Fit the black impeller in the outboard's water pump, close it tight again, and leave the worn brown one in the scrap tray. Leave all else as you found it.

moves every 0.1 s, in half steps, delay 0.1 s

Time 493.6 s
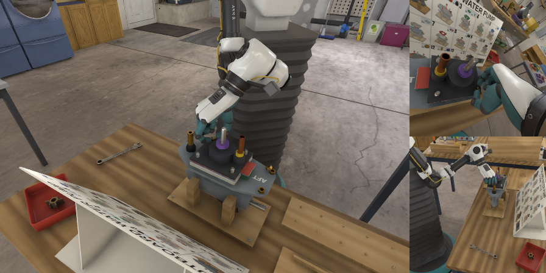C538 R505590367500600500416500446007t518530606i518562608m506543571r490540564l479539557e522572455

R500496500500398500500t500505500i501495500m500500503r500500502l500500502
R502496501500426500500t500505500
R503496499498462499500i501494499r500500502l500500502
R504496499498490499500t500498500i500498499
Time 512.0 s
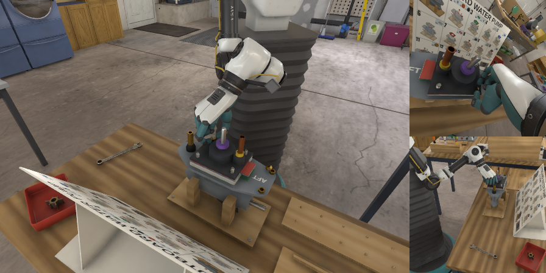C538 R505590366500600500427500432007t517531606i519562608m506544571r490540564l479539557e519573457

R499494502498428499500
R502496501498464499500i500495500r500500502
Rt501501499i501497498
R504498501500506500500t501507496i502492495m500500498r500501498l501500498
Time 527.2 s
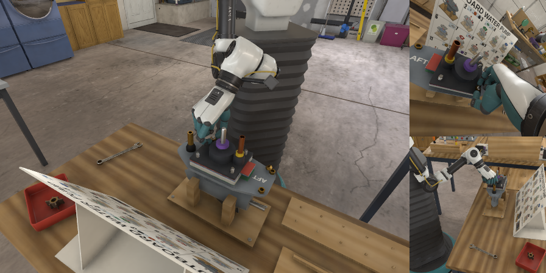C538 R505590367500600500439500421007t517531606i518562608m507543571r490540563l478539557e515573460

R502496501m500500502r500500502l500500502
R504498499498492499500
Rt500499500m500500502
Rr500500501l501500501
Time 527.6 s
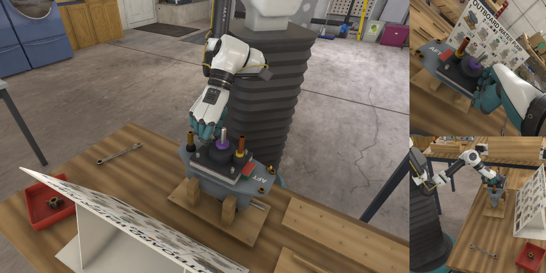C538 R505591366500600500452500412008t517531606i518564608m507543573r490540565l478539559e511574462

hold
hold
hold
R499498502
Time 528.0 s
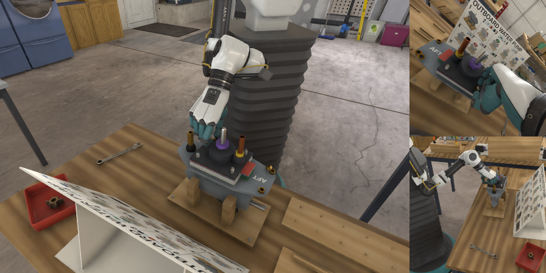C538 R505591366500600500451500413008t517530606i518564608m507543574r490540566l479539559e511574462

hold
hold
hold
R502496501500498500500t500505500i500495500
R502496501500496500500
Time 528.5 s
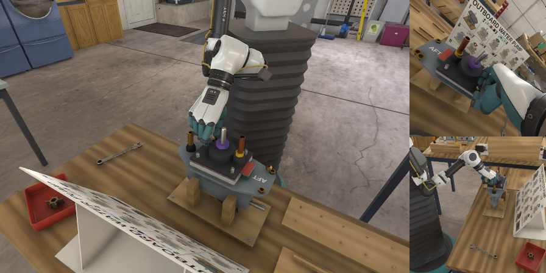C538 R504591367500600500451500413008t517530606i518563608m507543574r490540566l479539559e511574462

R502496501500498500500i500495500
R502498501500508500500t500497500i500499500
R502498501500542500500t501503498i501495497m500500499r500500499l500500499
R503498503500578500500t501510495i502490494m500500497r500500497l500500497
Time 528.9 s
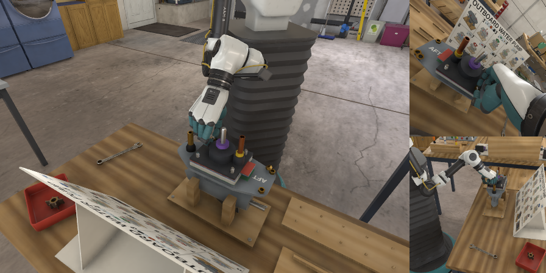C538 R504591366500600500445500416004t517533606i518559608m507543574r490540566l479539559e512573461

R505498504500602500500t502514493i503487492
R506498502500604500500t501510495i502490495
R506498502499572502500t501503498i501496498m500500501r500500501l500500501
R504498499501528503500t500498500i500501500m500500502r500500502l500500502
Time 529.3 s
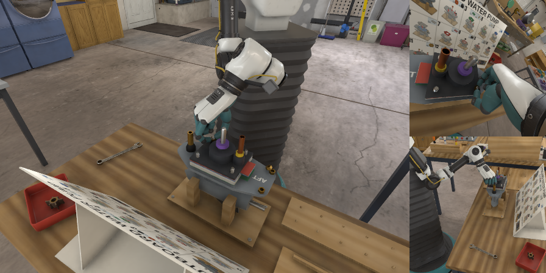C538 R504591367500600500409500459002t517534606i518559607m507543571r490540563l479539557e523571454

R503498499502470501500t500496500i499503500
R500498500501424498500
R497498501500396500500
R497494501498396499500t500505500i500495500m499500501r500500501l501500501
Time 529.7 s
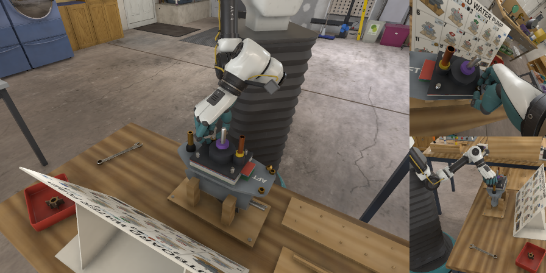C538 R504591366500600500427500432008t517530606i518562608m507543573r490540565l478539559e519573457

R499494502497428501500t500505500i500495500
R502496501498464499500i500495500
Rt500501499i500498499
R504498499500506500500t501506497i502492496m500501498r500501498l500500498
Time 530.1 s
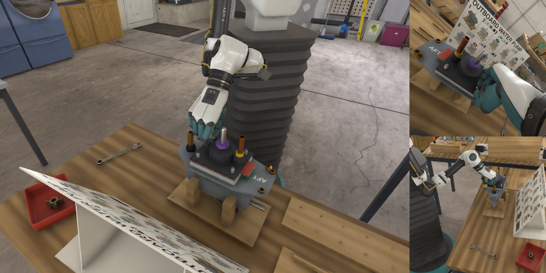C538 R504591366500600500452500412003t517533606i518558609m506543574r490540566l479539559e510574462

R504498501500540500500t501507496i502492495m500500497r500500497
R503498503500578500500t501505497i501494496m500500497r500500497l501500497
R505498504500604500500t501506497i501493496m500500497r500500497
R506496502500606500500i501494497
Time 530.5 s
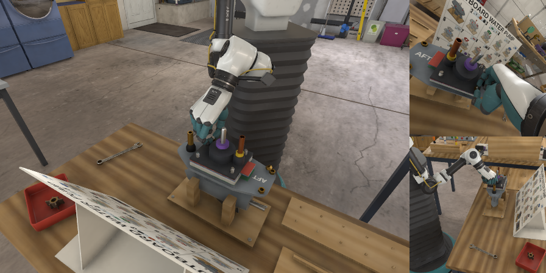C538 R504591367500600500422500438002t517534606i519558608m506543570r490540563l479539556e520573457

R504496501499574502500t500502499i501497499m500500501r500500501l500500501
R504496499499528502500t500498500i500501500
R502498501502470501500t500496500i500503500
R500498500502424501500t500495501i499503499
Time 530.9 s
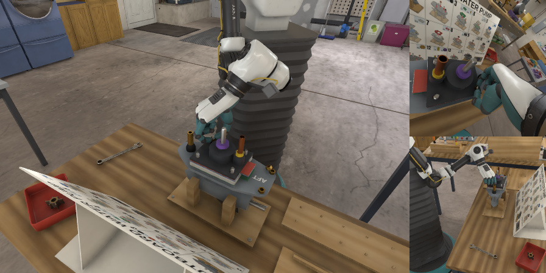C538 R505591366500600500409500459004t517532605i519560608m506543571r490540564l479539557e524571452

R497496501500398500500t500498500
R499494502498398499500t501504501i500495500m500500503r500500502l500500502
R499496502498426499500i500496501
R502496501500462500500i500495500r500500502
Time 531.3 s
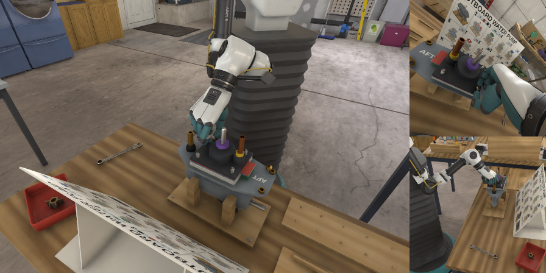C538 R504590366500600500449500414003t517533607i518559609m506543573r490540565l479539559e511573461

R504498501500490500500t500501499i500497498
R504498499500508500500t501507496i502492495m500500498r500501498l500500498
R504498501500542500500t502512493i503488492m500500497r500500497
R503498503500578500500t502512493i503487492m500500497r500500497l501500497
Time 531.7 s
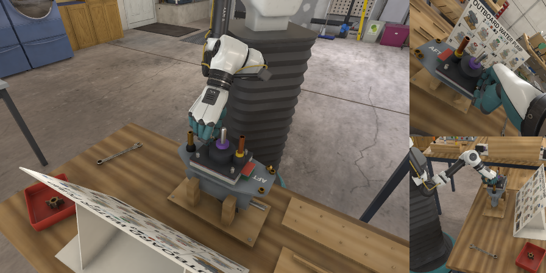C538 R504591367500600500446500416002t517533606i520558608m506543572r490540564l479539558e512573461

R506498502500604500500t502514492i502486491m500500497r500500497
R506498502499606502500t501510495i500489493
R506496500499574502500t500503499i502496498m500500501r500500501l500500501
R504496499499532502500t499498500i502501500
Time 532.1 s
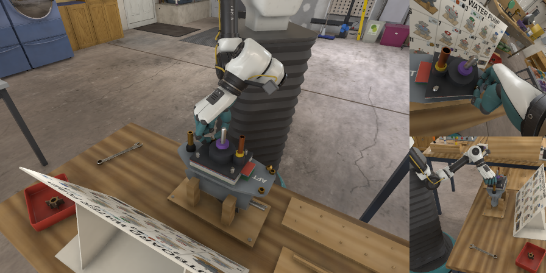C538 R504591367500600500407500462002t518534606i518558608m506543570r491540562l479539556e525571452

R503498499500470500500t499496501i502503500l499500501
R500498500500424500500t500496501i501504500
R497496501500398500500t500498500i501503500
R497494501498398499500t500505500i498495500m500500503r500500503l501500503
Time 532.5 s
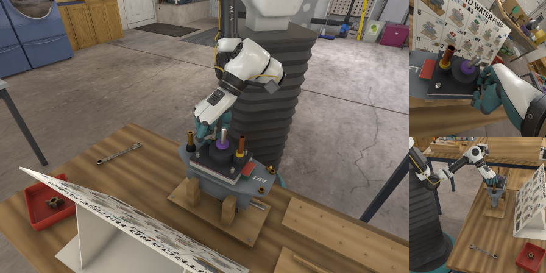C538 R505591366500600500421500439007t517530607i520562608m506543571r490540563l478539557e522572455

R500494500498428499500i498495500
R502496501498462499500i498495500
R504498499500490500500t500501498i500497498
R504498501500508500500t501507495i502492495m500501498r500500498l500500498
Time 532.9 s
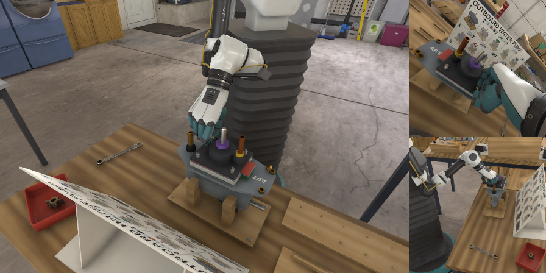C538 R504590366500600500453500412003t517533607i518559609m506543574r491540566l479539560e510573462

R504498501500542500500t502513492i503487491m500500497r500500497
R503498503500578500500t502514493i503486492m500500497l501500497
R506498502500604500500t502515493i503485492m500500497r500500497
R506496502500604500500t502511495i502489494
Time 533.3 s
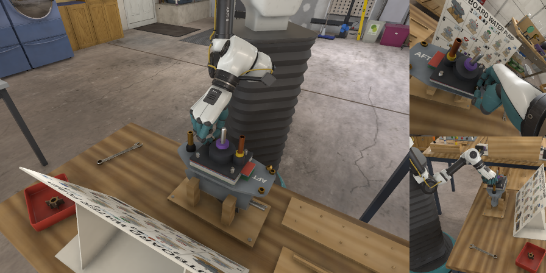C538 R504591367500600500422500438001t516534606i518558608m506543570r491540563l479539557e520572457

R504498501499574502500t501504498i501496498m500500501r500500501l500500501
R504498501499530502500t501498500i501501500
R503498499500470500500t501496501i501504500
R500498500502424501500t500496502i500504500
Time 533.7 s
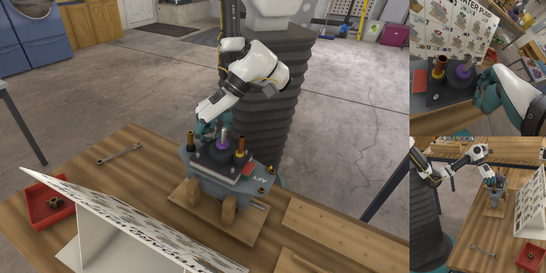C538 R505591367500600500409500459004t517532606i519560608m506543571r491540564l479539558e524571452

R497496501500398500500t500499500
R499496502500398500500t500500499i499502500m500500501l500500501
R502494501498430499500m500500502r500500501
R502496501m500500503r500500502l500500501
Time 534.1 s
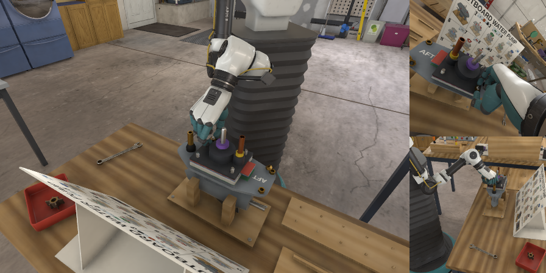C538 R504591367500600500445500417007t517531606i518563608m506543571r491540564l479539558e515573460

R504496499498492499500t501499500l500500501
hold
R502498501
Rr499500500
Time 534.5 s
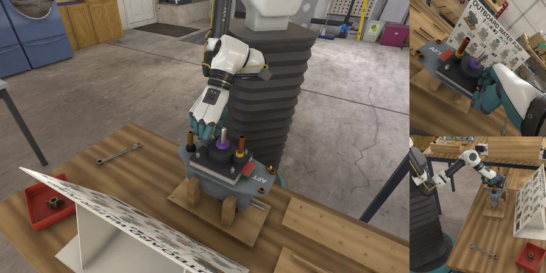C538 R505591366500600500451500413008t518530606i518563608m506543574r491540566l479539559e511574462

Rt500505501i500495500
R502496501500498500500
R502496501t500504500i500495500
Rt500498499i500499499
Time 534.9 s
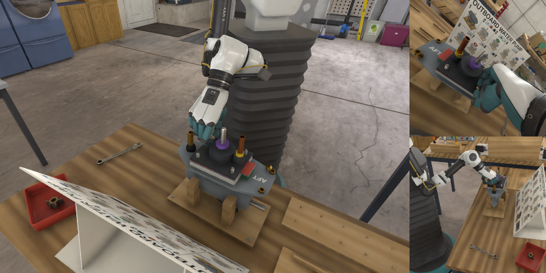C538 R504591366500600500452500412003t517533607i518560609m506543574r490540566l479539559e510573462

R502498501500522500500t500503497i501494497m500500499r500501499l500500499
R501498503500560500500t501510494i502489493m500500497r500500497l500500497
R505498504500592500500m500500497
R505498504502608501500t501511495i502490494m500500497r500500497l501501497
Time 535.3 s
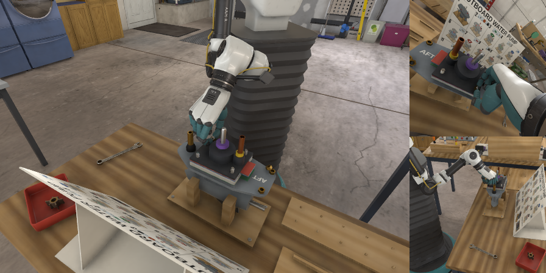C538 R504591367501600500427500431002t518534606i518558607m506543571r490540563l478539557e518573458

R506496502501590503500t500505498i501494497m500500499r500501500l501500500
R504496499499554502500t500499500i500499500m500500502r500500502l500500502
R503498499500498500500t500497500i500502500m500500502r500500502
R500498500500444500500t501495501i500503499
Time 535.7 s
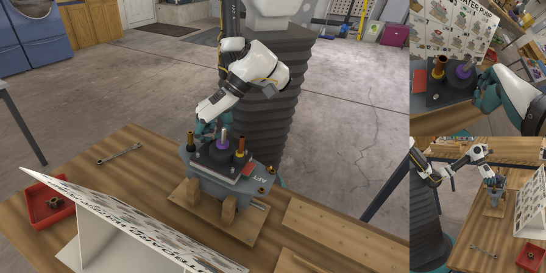C538 R505591366500600500407500463003t517533606i518559608m506543572r490540564l478540558e525570451

R499498502500408500500t500497501
R499496502500392500500t500499500i499503500m500500501r500500501
R501494503500410500500t500505500i500496501m500500502r500500502l501499502
R502496501498444499500i500496501
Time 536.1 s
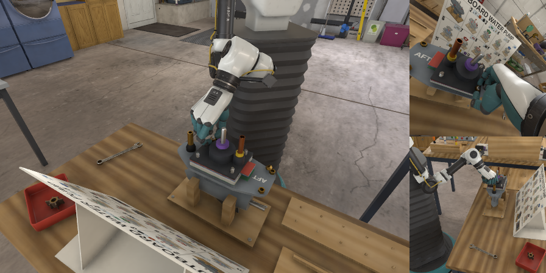C538 R504591367500600500445500417007t517531606i518561608m506543573r490540565l479539559e513573461

Rt500504500i501495500
R503498499500498500500t500499499i500499499
R504498501500524500500t500504497i501494496m500500499r500500498l500500498
R504498501500560500500t501511494i502488493m500500497r500500497l500500497
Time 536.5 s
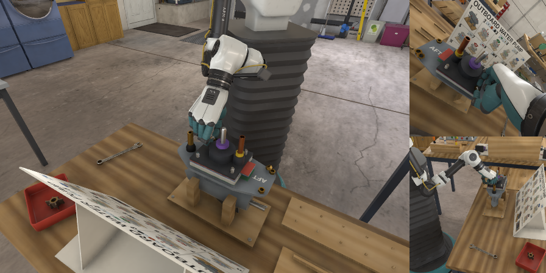C538 R504591366500600500452500412004t517532606i518559608m506543574r490540566l479539560e510573462

R503498503500592500500t502515493i503486492r500500497l501500497
R505498504500610500500m500500497r500500497l501501497
R506496502499592502500t502507497i501493497m500500499r500500499l500500499
R504498501501554503500t501499500i500501500m500500502r500500502l500500502
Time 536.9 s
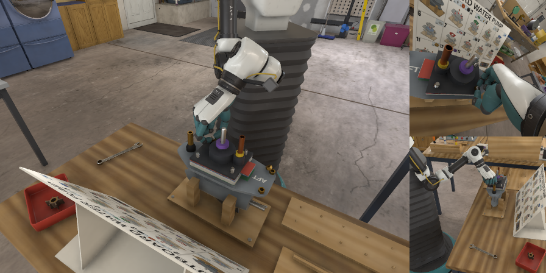C538 R504591367501600499412500453001t516534606i518558608m507543570r490540562l479539556e522572455

R502498501502498501500t501497500i500502500m500500502r500500502l500500502
R500498500500444500500t501495501i500504499l500500501
R499498502500408500500t500497500
R497496501500394500500t500500499
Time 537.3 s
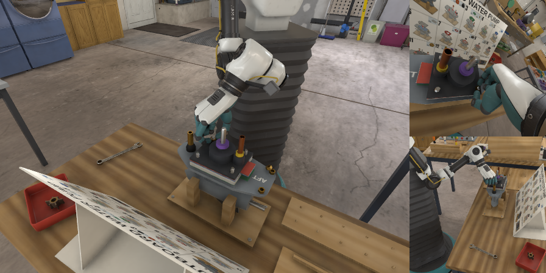C538 R505591366500600500416500445007t517530606i518561607m507543572r490540564l479539558e523571453

R500494500500412500500t501505500i500496501m500500502r500500502l500500502
R502494501498446499500i500496501
R504496499i500496501
Rt500500499i500498499
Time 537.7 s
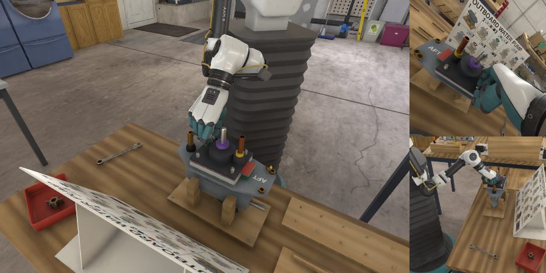C538 R504590367500600500453500412002t518534606i518559609m507543574r490540566l478539560e510573462

R504498501500524500500t501506496i502492495m500500498r500501498l501500498
R501498503500562500500t502512494i503487492m500500497r500500497
R503498503500594500500t502513493i503486491m500500497r500500497l501500497
R506498502499608502500t501514493i501485491m500500497r500500497
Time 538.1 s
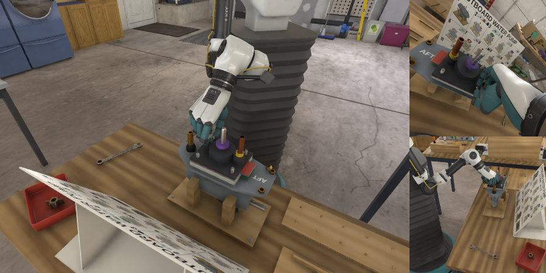C538 R504590367501600500427500431002t518534606i521558608m507543571r490540563l479539557e518573458

R506498500499590502500t501507496i500491495m500500499r500500499
R504498499499554502500t499500500i501500500m500500502r500500502l500500501
R503498499500500500500t500497501i501502500r500500502
R500498500502446501500t500496500i500504500
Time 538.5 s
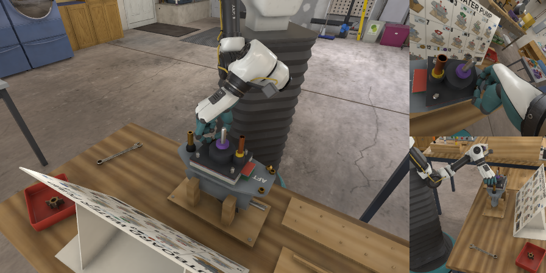C538 R505591367500600499407500463002t517534606i520559608m507543572r490540564l479539557e525570451

R497498501502408501500l500500501
R497496501500392500500t500499500i499503500r500500501
R500494500498410499500t500504501i498495500m500500502r500500502l500500502
R502496501498446499500
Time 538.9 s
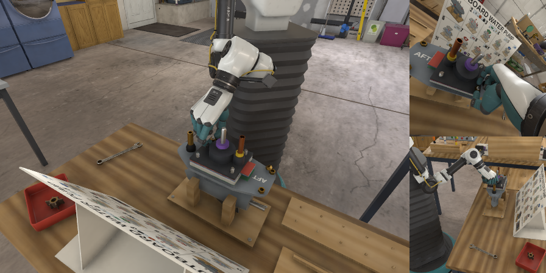C538 R504591366500600500445500417006t518531606i519562608m507543573r490540565l479539559e513573461

Rt500504500
Rt500501498i500497498
R504498501500522500500t501507496i502492495m500500498r500501498l500500498
R503498503500560500500t502513493i503487491m500500497r500500497l501500497
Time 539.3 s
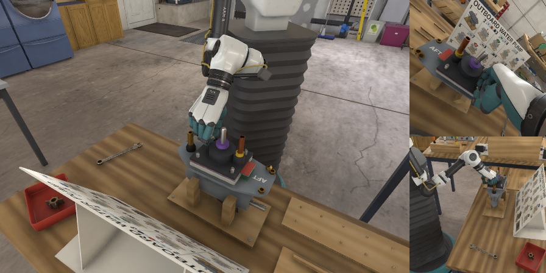C538 R504591366500600500449500414003t518533606i519559608m507543573r490540565l479539559e511573461

R503498503500594500500t502514493i503486491m500500497
R506498502500610500500t502515493i501485491m500500497r500500497l501501497
R506496500499592502500t502507497i500492496m500500499r500500499l500500499
R504496499499554502500t501499500i502500500m500500502r500500501l500500501
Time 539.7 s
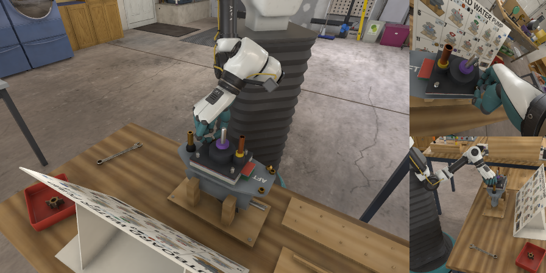C538 R504591367500600500409500458001t516535606i519558608m507543570r491540562l479540556e524571452

R503498499500498500500t501497501i502503500
R501498498500444500500t501495501i501504500
R500498500500408500500l500500501
R497496501499394502500t500499499i500503500r500500501
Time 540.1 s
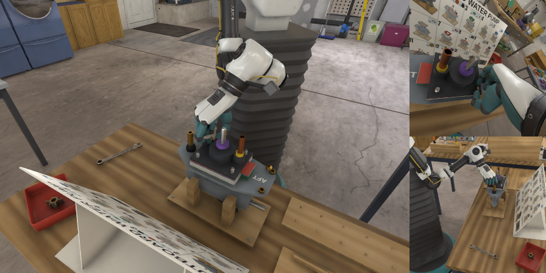C538 R505591366500600500421500439007t517530607i521562608m507543572r491540563l479539557e520572456

R499494502499412502500t500501500i498502500m500500501r500500502l500500501
R501496503500448500500t500501500m500500502l500500501
Rl500500501
Rt500499500i499500500l500500501
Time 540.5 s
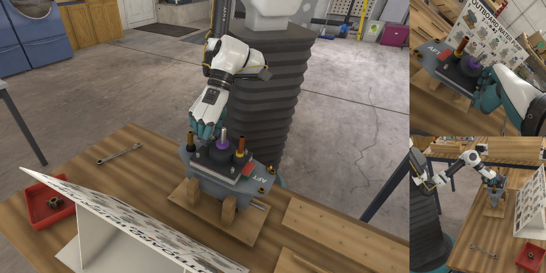C538 R504591367500600500452500413007t517531606i519563608m507543574r491540565l479539559e511573462

R503496499i499500500
Rt500505500i499495500
R500496500498498499500t500505500i500495500
R501498503500496500500i500495500
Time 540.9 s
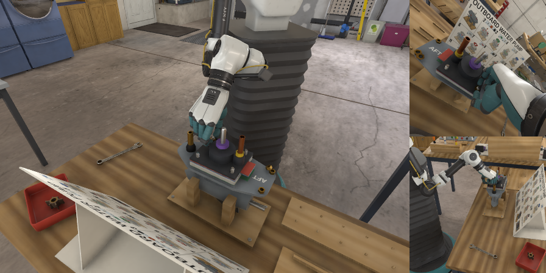C538 R504591366500600500452500413003t517533607i518560608m507543574r491540565l479539559e510573461

R501498503500498500500t500498500i501495500
R502498501500508500500t501503497i501495497m500500499
R502498501500542500500t501509495i502490494m500500497r499500497l500500497
R503498503500578500500t502515492i503487491l501500497
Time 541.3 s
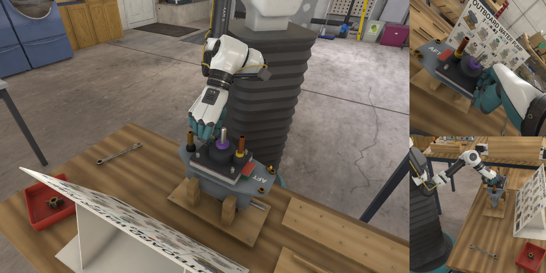C538 R504591366500600500449500414003t518533606i518558608m507543573r491540565l479539559e510573462

R505498504499602502500t501514493m500500497r500500497
R506498502499604502500t501511495i503489494
R506496502499574502500t500504498i501496498m500500501r500500501l500500501
R504496499500528500500t499498500i499501500
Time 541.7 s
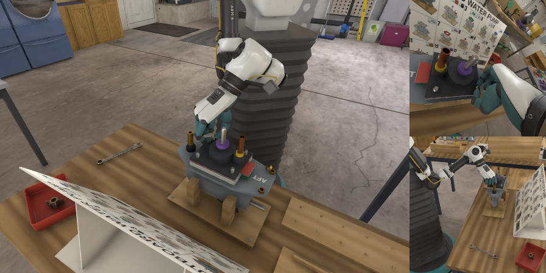C538 R504591367500600500407500463002t518534606i521558608m507543570r490540562l479539556e525571452

R503498499500468500500t500496500i498503500
R500498500500424500500t500495501i499503500
R497498501500398500500t500498500
R499494502500396500500t500505501i500495500m499500503r500500503l500500502
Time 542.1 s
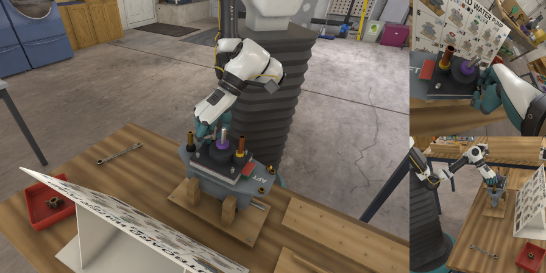C538 R505591366500600500421500439007t518530606i518561608m507543572r490540563l479539557e522572455

R500494500500426500500t500505500
R502496501498464499500t500504500i501494499
Rt500501498i501496497m500501500
R504498501500506500500t501507495i502491494m500500498r500501498l501500498
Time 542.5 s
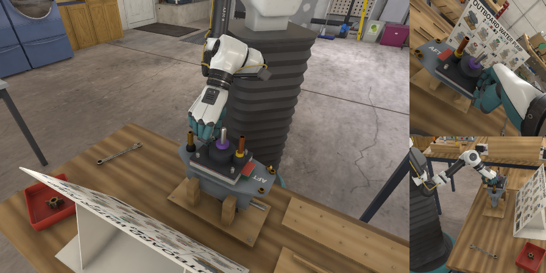C538 R504590366500600500453500412003t517533607i519558609m506543574r490540566l478539559e510573462

R504498501500542500500t502513493i503487491m500500497r500500497
R505498504500578500500t502514493i503485491m500500497r500500497l501500497
R506498502500604500500t502515493i503485491m500500497r500500497
R506498502500606500500t502511495i502488494
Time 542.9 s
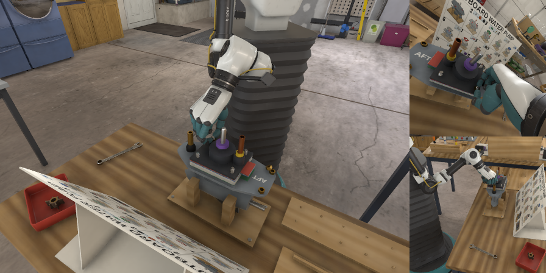C538 R504591367501600500422500438001t516534606i518557608m506543571r490540563l479539556e520572457

R506498500499574502500t501504498i501496498m500500501r500500501l500500501
R504498499499530502500t501499500i500501500
R503498499500470500500t501496501i500504500
R500500500502424501500t500495500
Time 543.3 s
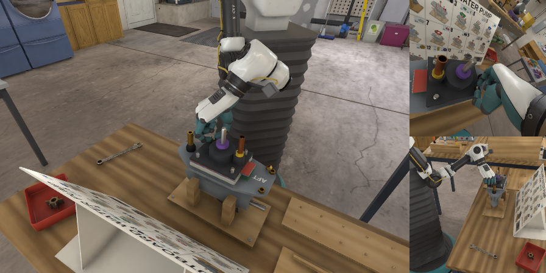C538 R505591367500600500409500459004t517533606i518559608m506543571r490540564l479539557e524571452

R497498501500398500500t500496500
R499496502499396502500t500505500i500495500m500500503r500500502l500500502
R502494501498428499500t501505501
R502496501498464499500t501504500i501494499r500500502l500500502
